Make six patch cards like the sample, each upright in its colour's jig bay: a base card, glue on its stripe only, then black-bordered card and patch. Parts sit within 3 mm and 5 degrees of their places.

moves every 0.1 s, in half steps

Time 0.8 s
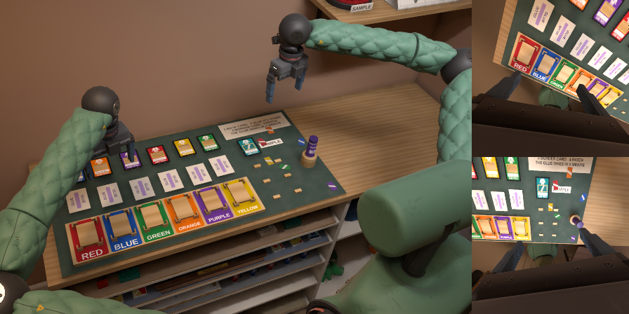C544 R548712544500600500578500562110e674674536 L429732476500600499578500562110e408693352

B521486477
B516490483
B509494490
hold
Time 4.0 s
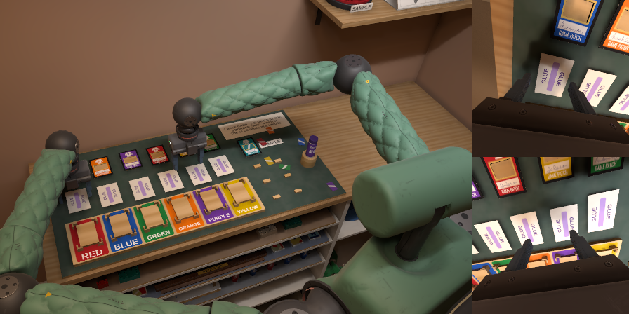C544 R477772523500600500591500542074e600691545 L393783492500600500592500539074e406714365

R416534467500504500500
R439538474499504502500
R465540485501504503500
R489524495
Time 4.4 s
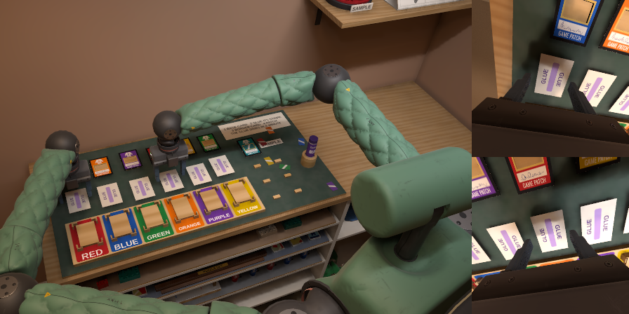C544 R463782517500600500592500539074e585697541 L393783492500600500592500539074e406714366

hold
hold
hold
hold
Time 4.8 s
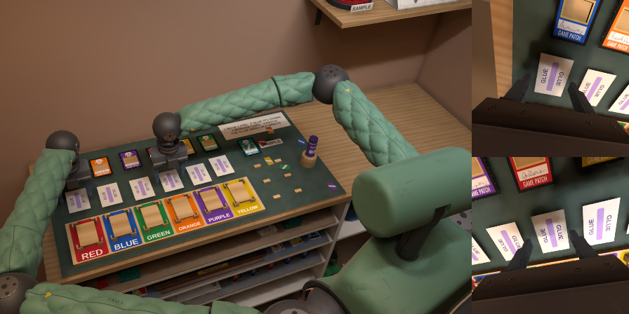C544 R462782517500600500592500539074e584698541 L393782492500600500592500539074e406714365

hold
R504496500 L504496502
R506494500 L506492502
hold
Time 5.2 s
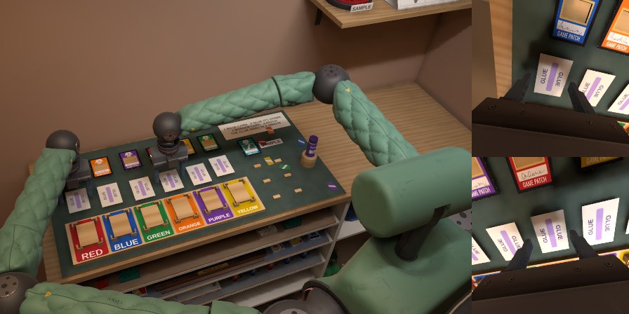C544 R463782518500600500592500539074e585697541 L393782492500600500592500539074e406714366

hold
hold
R502508501 L504510500
R503520503 L506520502
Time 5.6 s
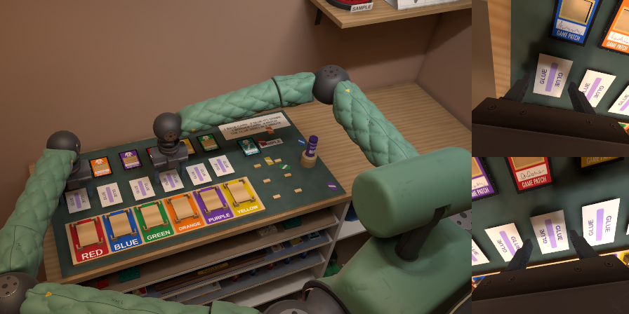C544 R463783518500600500592500539074e585698541 L394784492500600500592500539074e406714366

R506522502 L504522502
R504516500e487514495 L502516501
R503508499e487510495
Re483514495
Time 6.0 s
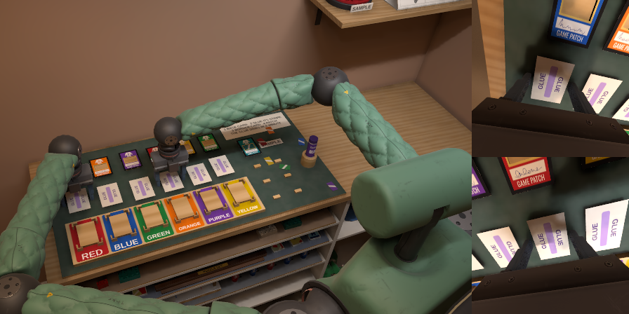C544 R463787518500600500592500539074e584699541 L394788493500600500592500539074e406716367

L503494499
R504500500500500500487 L505500498500500500487
hold
hold
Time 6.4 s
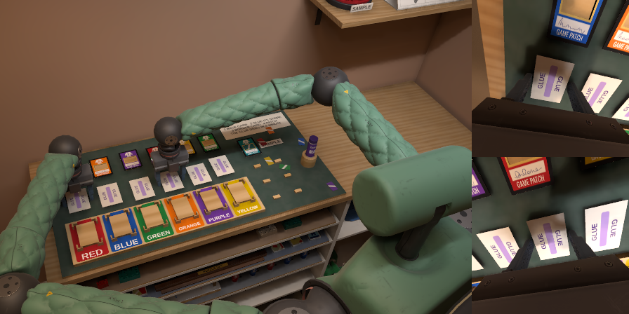C544 R463787518500600500592500539063e584699541 L394788492500600500592500539063e406716367

hold
L503494499
hold
R503496499
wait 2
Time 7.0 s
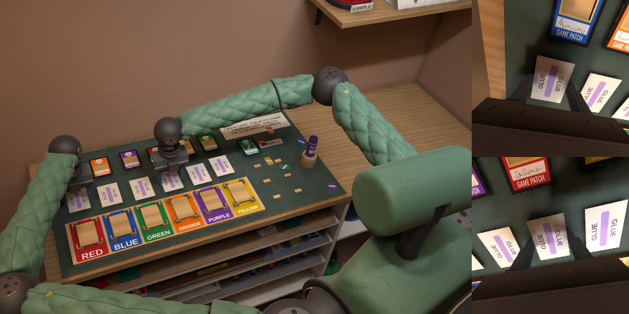C544 R463787518500600500592500539063e584699541 L394787492500600500592500539063e406715366

R503488499 L502488501
R504476495 L503476497
R510450481 L508452486
R517434459 L514436471
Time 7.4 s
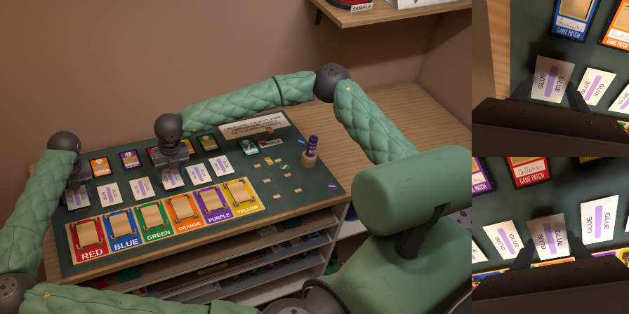C544 R464780515500600500592500539063e585697541 L395781490500600500592500539063e406714365

R527448431 L526448448
R537478407 L536474424
R541496398e491500496 L538494414
R539502402e487498495 L541498413
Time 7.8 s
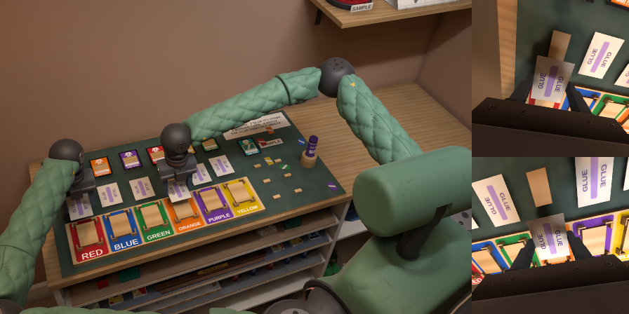C544 R472776495500600501592500539063e587691541 L402776474500600500592500539063e404711350

R532516424e483506493 L542500416
R522526448e483522495 L539504419e506502435
R513520473e487526499 L531516437
R506504492e490514498 L520522463
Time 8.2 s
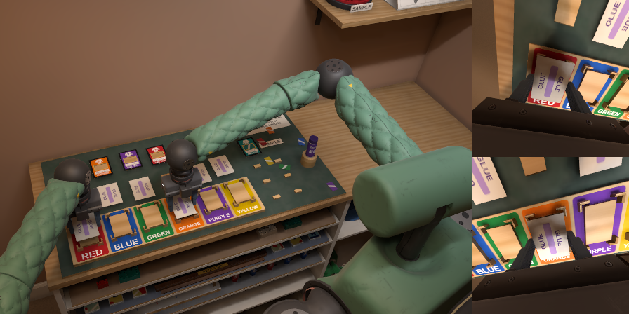C544 R475780486500600501592500539063e585692541 L409778459500600500592500539063e405711334

L511518483
hold
hold
hold
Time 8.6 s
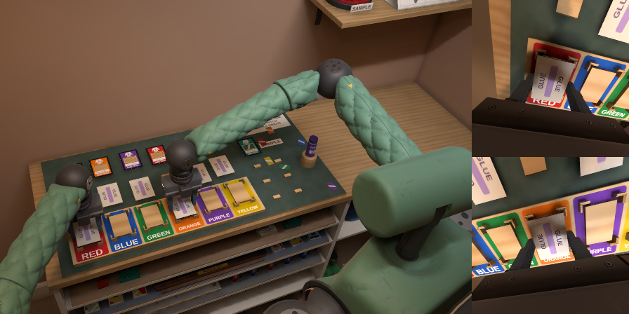C544 R475780486500600500592500539063e585692540 L409781458500600500592500539063e405712332

R504502502 L502502501
R503508503 L501508503
R503510503 L502510501
R502508501 L502506501
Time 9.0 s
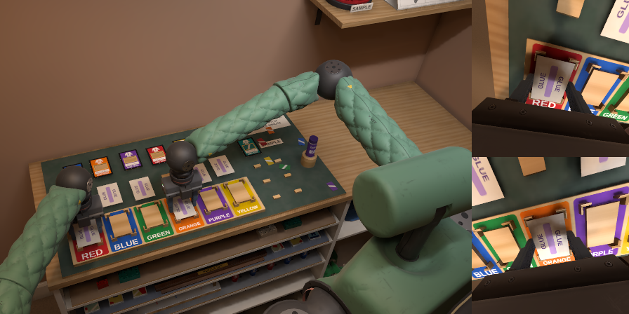C544 R475782487500600500592500539063e585693541 L409783458500600500592500539063e405713332

R503504499 L503502499
R503502499500500500507 L503502499500500500507
hold
hold
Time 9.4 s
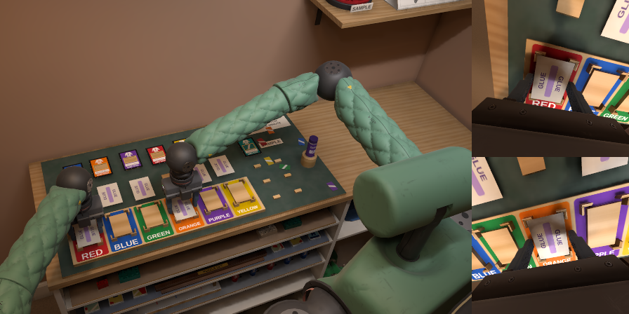C544 R475783487500600500592500539070e585694541 L409783458500600500592500539070e405713333

hold
hold
hold
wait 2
R503488499 L503488499
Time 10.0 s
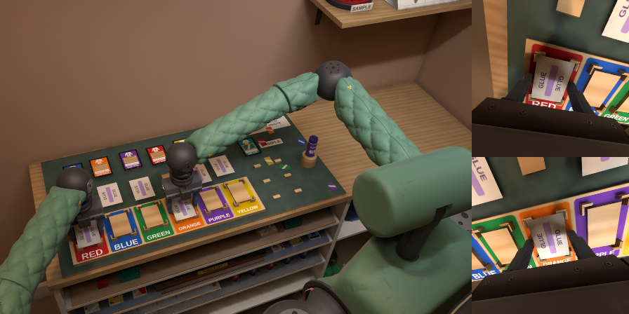C544 R475783487500600500592500539070e585694541 L409784458500600500592500539070e405713333

R503476503 L505476504
R509464525 L508462527
R517460553500500500504 L514456554500500500504
R523472579 L519470579
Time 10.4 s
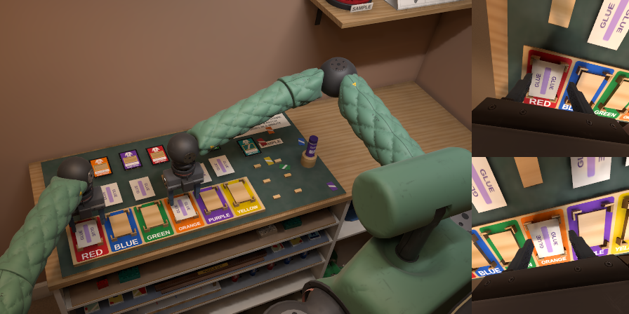C544 R477777492500600501592499539074e590691542 L411777464500600500592500539070e404712339

R527490591e545504517 L520490593
R527498596 L520498597
R527498596 L522496598e507504612
R528500594 L522498598e512502611
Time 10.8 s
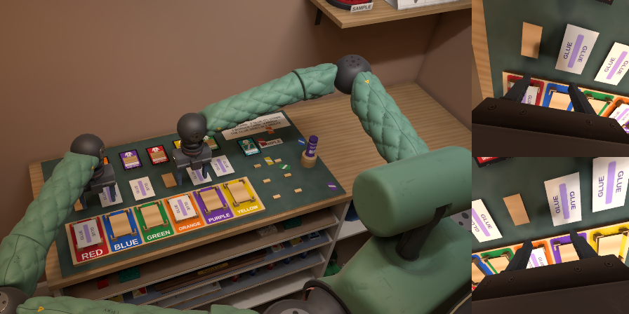C544 R482776513500600500592500539074e601691546 L414776485501600499592500539074e405712359

R526506587 L520504591e515506604
R520524561 L514522565
R513536536500502500500 L508534538
R503522512 L503522512
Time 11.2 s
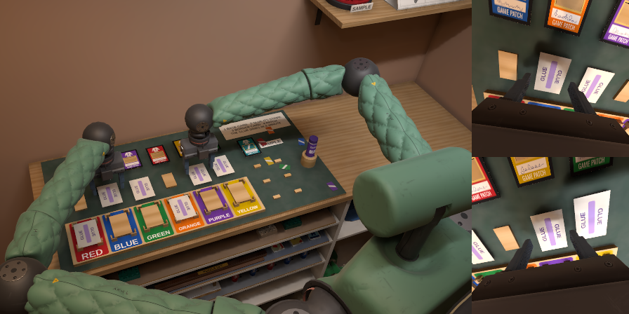C544 R486781527500600500592500539074e607695548 L417781500501600499592500539074e407713374

R502506501
hold
hold
hold
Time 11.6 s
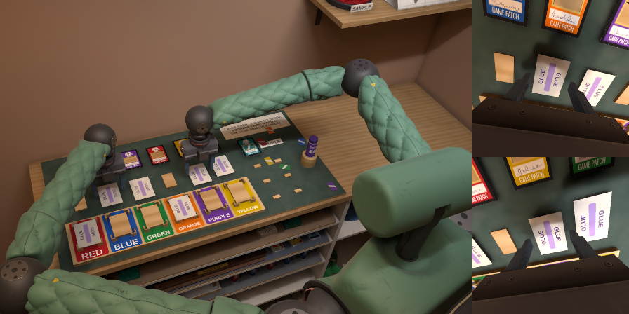C544 R486782527500600500592500539074e608696548 L417782500500600500592500539074e407714374

L502498501
R503504499 L501504498
R502512496 L500514496
R500518496 L500520496
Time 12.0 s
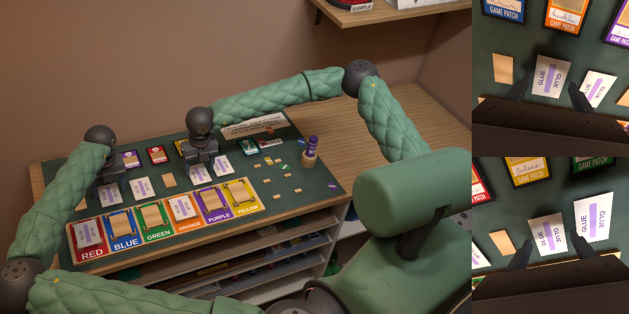C544 R486784527500600500592500539074e607697548 L417784500500600500592500539074e407715374

R501518498 L501518498
R503512499 L503512499
hold
hold
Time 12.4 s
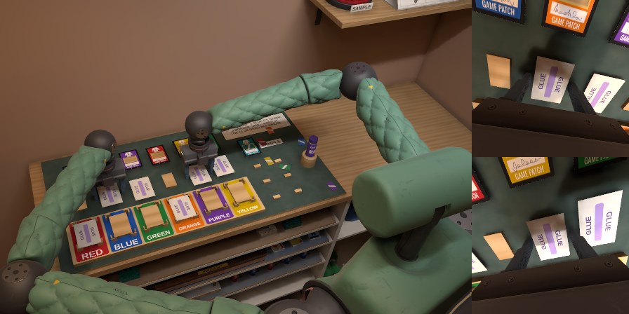C544 R486787527501600500592500539074e607698548 L417788500500600500592500539074e407716374

R503496499499498502488 L502496501501500503487
L502496501
L504496500500500500500
R502496501502500501497
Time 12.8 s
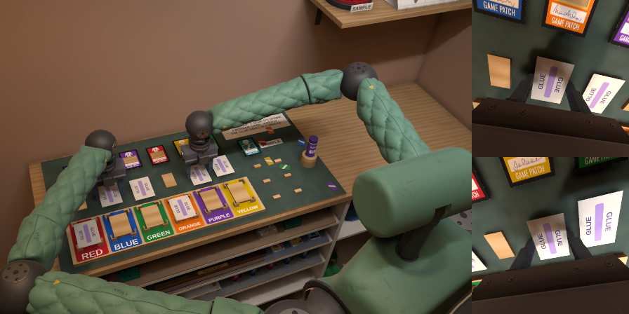C544 R486787527500600500592500540063e607699548 L417787500500600500592500539063e407716374

hold
hold
R503498499500500500496
R503498499500500500508
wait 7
R503488499 L503488499
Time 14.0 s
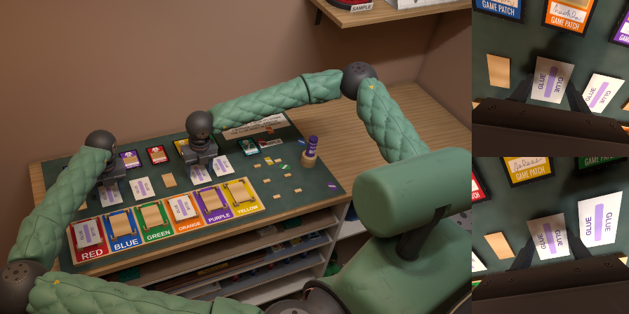C544 R486787527500600500592500540063e607698548 L417787500500600500592500539063e407716374

R504476495 L503476497
R510452482 L510450481
R516436461 L519432460
R528450434e499480497 L533446432
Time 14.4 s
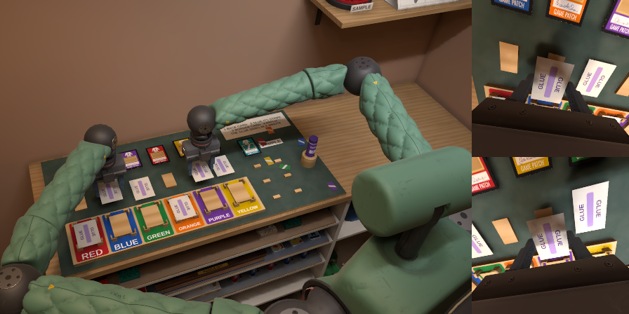C544 R488777521499600501592500539063e609694548 L420777494500600500592500539063e406713369

R535478411e494490498 L543480408
R538496401498500499500e490500498 L546496400
R537502403e490502498 L546502402
R531516426 L536516424
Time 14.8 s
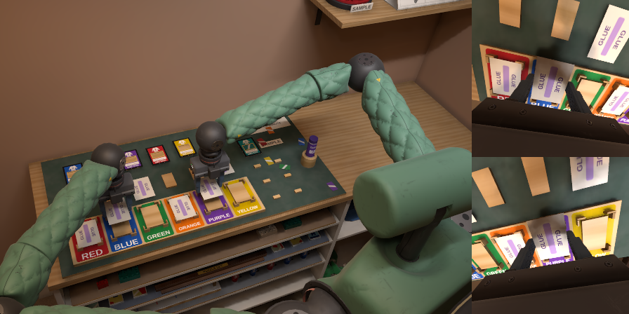C544 R496776501500600501592500540063e609690548 L429777473499600501592500539063e404712351

R522526453 L525526450
R512520477 L515520474
hold
hold
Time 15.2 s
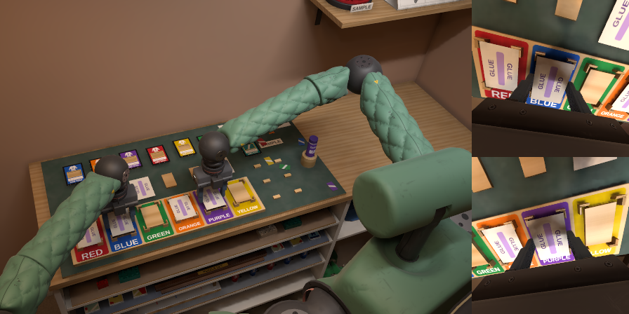C544 R497780496500600500592500539063e609692548 L431781468500600500592500539063e404714345

hold
hold
hold
R503502499 L502502501
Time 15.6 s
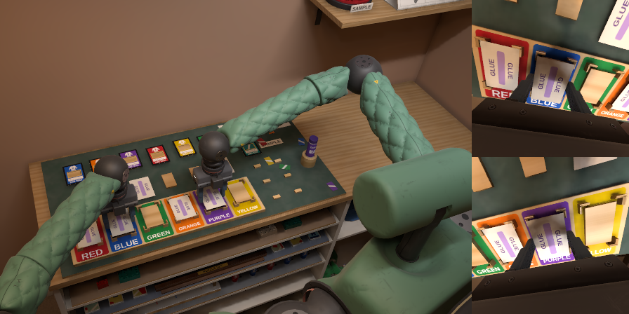C544 R497780496500600500592500540063e608692548 L431780468500600500592500539063e404713345

R503508499 L502508501
R503510499 L502508501
R503508499 L503506499
R503504499 L503504499
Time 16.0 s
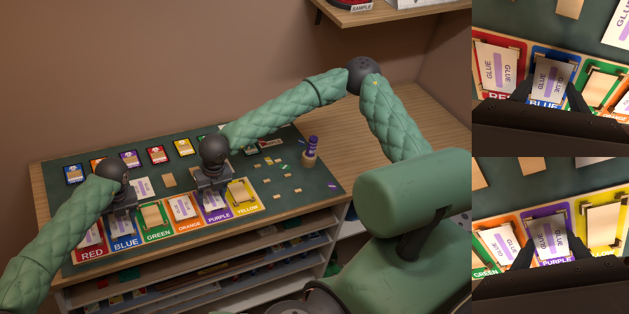C544 R497782496500600500592500540063e608694548 L431783468500600500592500539063e404714345

R503502499500500500510 L503502499500500500507
R503502499500500500507
hold
hold
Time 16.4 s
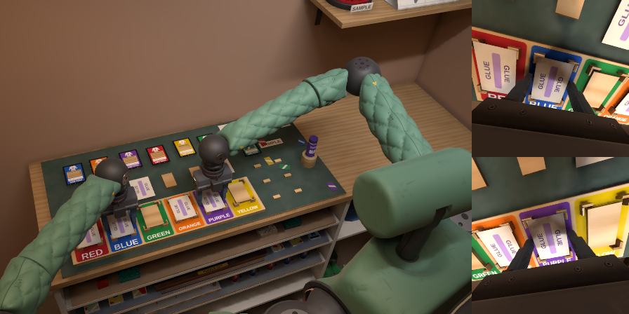C544 R497783496500600500592500539070e608694548 L431784468500600500592500539070e404715345

hold
hold
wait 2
R502488501 L503488499
R504476506 L505476504
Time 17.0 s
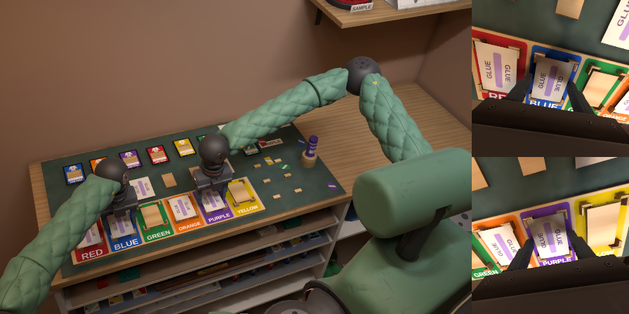C544 R497782496500600500592500540070e608694548 L431782468500600500592500539070e404715345

R508466527 L509464525e500486537
R514462554500500500504 L515460552500500500504
R517474579 L523472575
R519490595e538506507 L527488591
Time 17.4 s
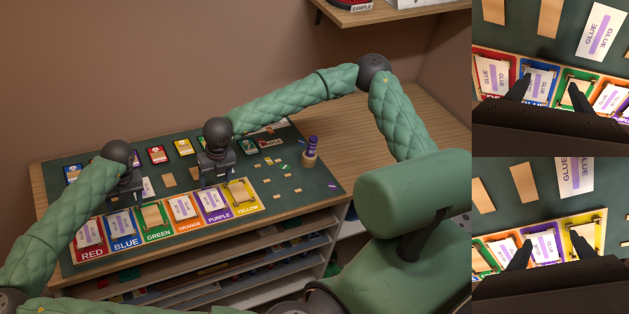C544 R500776510500600500592500540074e616691549 L435776481500600500592500539074e405712356

R519498599e536508507 L526496593
R519496599e534508506 L526496593
R521500595502502501500 L527500591
R519506588 L525506584
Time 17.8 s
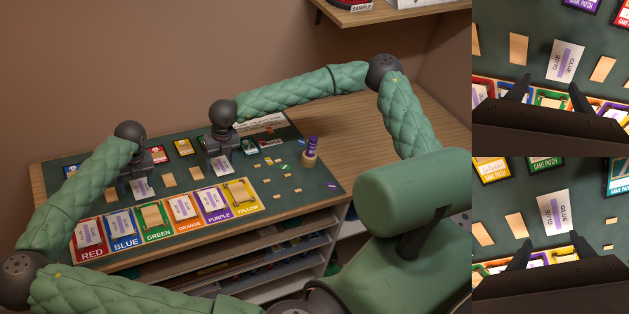C544 R504777531500600500592500539074e625692551 L440777501500600499592500539074e408712377

R514524565 L518522560
R509536536 L510532533
R504524510 L504524510
R502506501
